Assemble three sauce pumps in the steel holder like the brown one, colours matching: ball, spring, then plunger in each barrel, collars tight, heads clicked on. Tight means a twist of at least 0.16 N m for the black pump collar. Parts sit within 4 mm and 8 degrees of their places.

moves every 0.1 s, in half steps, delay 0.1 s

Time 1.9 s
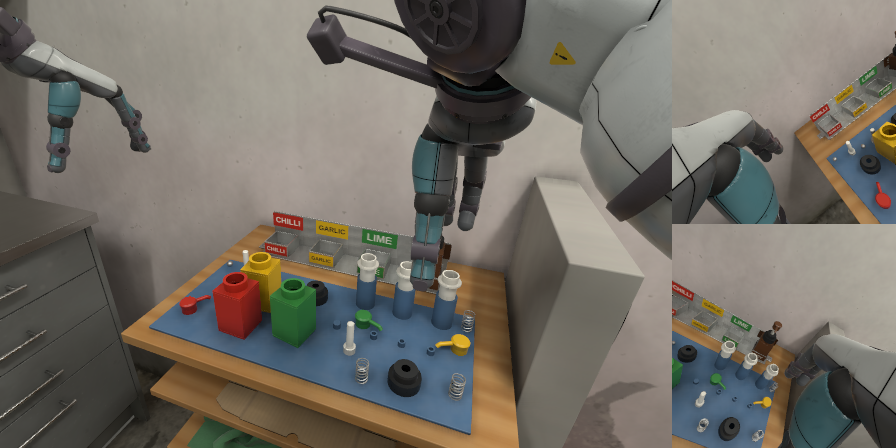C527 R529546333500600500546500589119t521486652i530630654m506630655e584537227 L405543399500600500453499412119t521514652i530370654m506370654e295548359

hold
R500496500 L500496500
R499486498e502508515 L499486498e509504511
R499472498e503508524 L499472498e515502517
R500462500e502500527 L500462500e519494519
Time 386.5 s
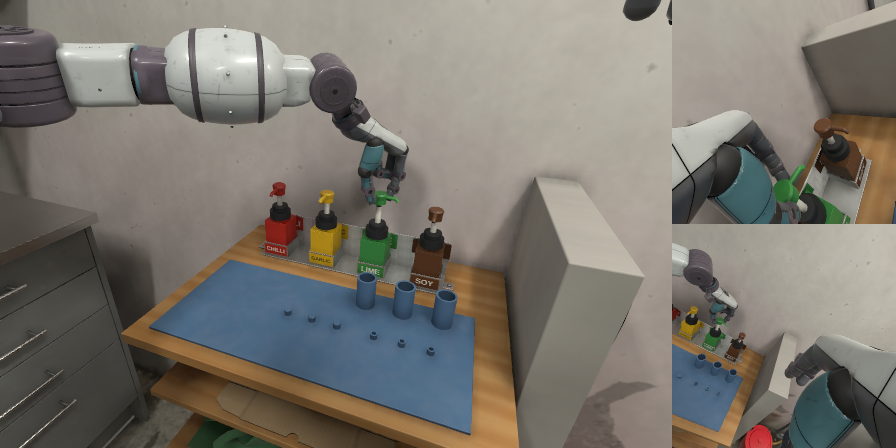C527 R543491301500600500546500589119t521486652i530630654m506630655e583509204 L527572426500600501414501449013t521467653i524422655m509446583e393513381

L500512500
L500512500
L500508500
hold
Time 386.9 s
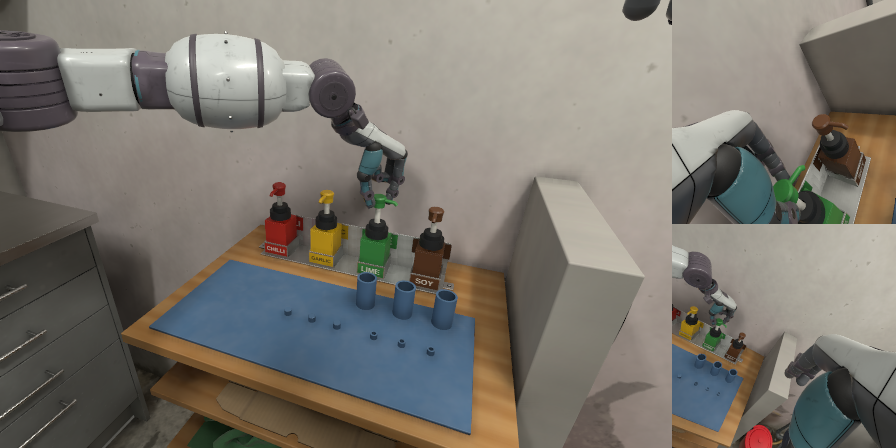C527 R543491301500600500546500589119t521486652i530630654m506630655e582509204 L527574426501600501414501449013t521467653i524422655m509446583e393514381

Lt501494499
Lt501493499i500506499m500499499
Lt502490498i501509498
Lt502484496i502516495
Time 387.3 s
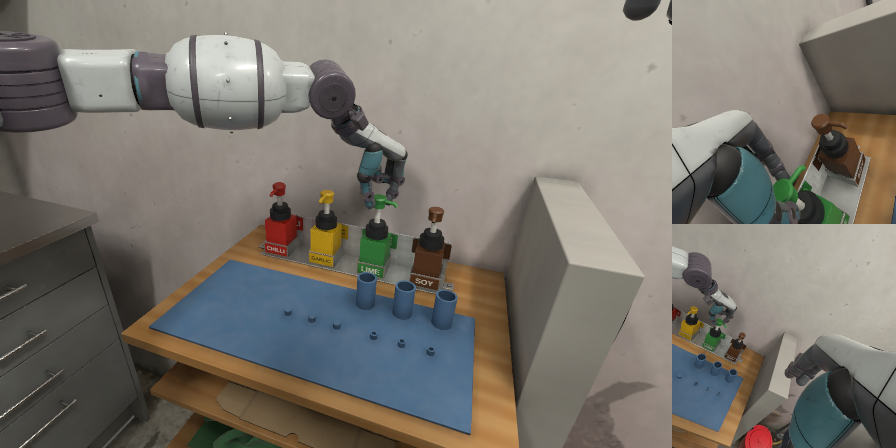C527 R543491301500600500546500589119t521486652i530630654m506630655e583509204 L527574426501600501414501449012t521466653i524422655m509445583e393514381

Lt503477493i504523492m500500499
L500504500t502476493i504523492m500500498
L500506500i504523492
L500508500t502479494i503521493m500499498
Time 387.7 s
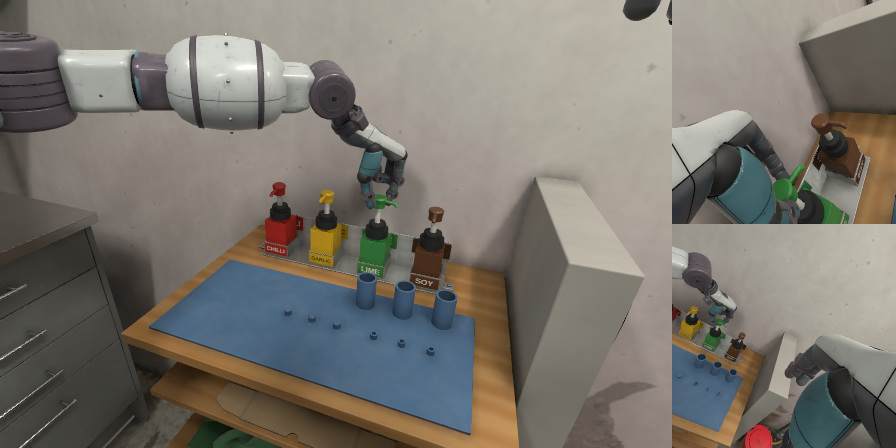C527 R543491301500600500546500589119t521486652i530630654m506630655e583509204 L527574426501600501414501449011t522465653i524423655m509445581e393515381

L501510502t503477493i504523492
L499512503
L499512503m500500499
hold
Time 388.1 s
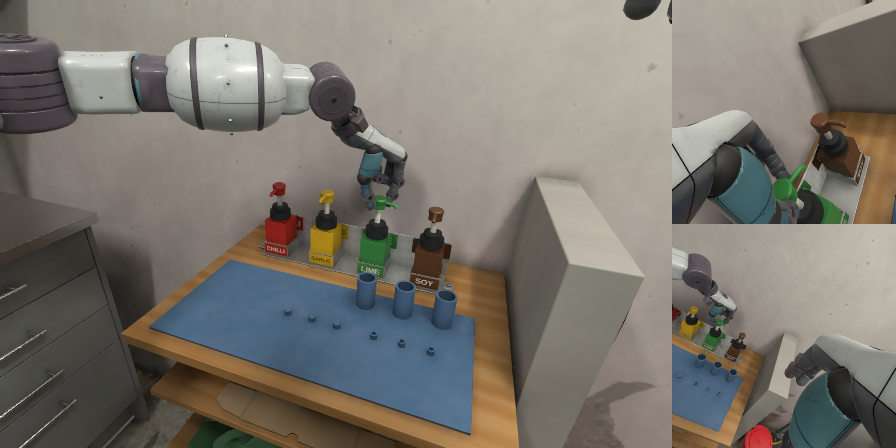C527 R543491301500600501546500589119t521486652i530630654m506630655e582509204 L527575426501600501414501449011t521464652i525423655m509444579e393515381

hold
L500508500t502489497i501512496
L500504500t500501500i500501500
Li500499500m500500501
L501502502
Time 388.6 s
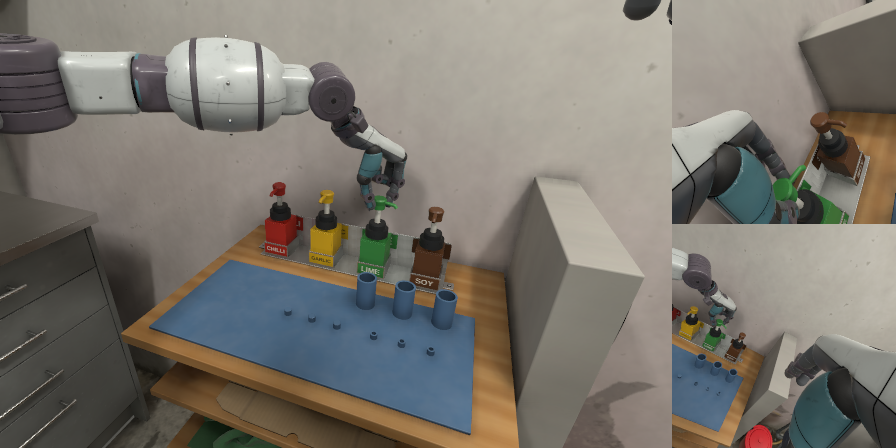C527 R543491301500600500546500589119t521486652i530630654m506630655e583509204 L527575426501600501414501449012t521465653i525422655m509444579e393515381

Lt501500500i500499500
Lt500501500i500499500
Lt500505500i499495500
Lt500510500i498489499m500501506
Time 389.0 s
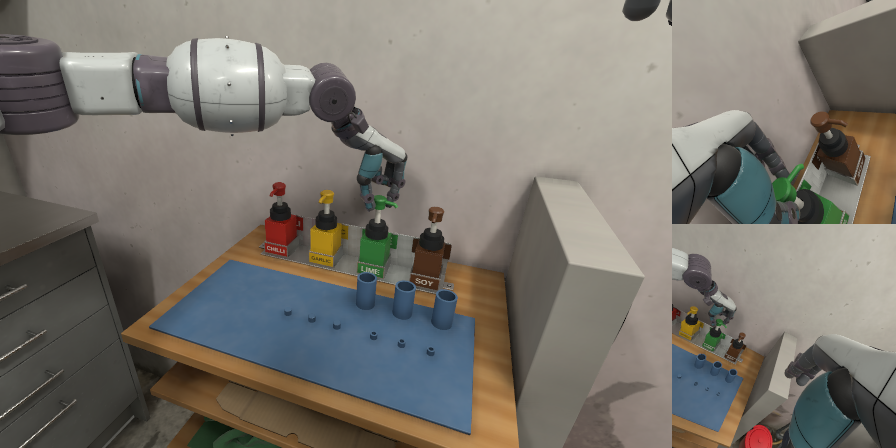C527 R543491301500600500546500589119t521486652i530630654m506630655e583509204 L527575426500600501414501449014t521466653i525420655m509444579e393515381

Lt500508500m500500507
Li498494500m500500507
Lt500500501m500500507
Lt500499501m500501506
